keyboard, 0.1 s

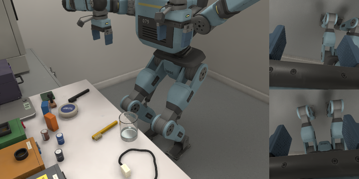R -166 341 1027, 0 100 0, -68 0 74, 94. L 130 243 720, 0 100 0, -68 0 74, 94. Camera 600, -1 53 85, 100 2 0

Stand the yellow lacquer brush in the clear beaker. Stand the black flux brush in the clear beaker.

R> f8 L> f7
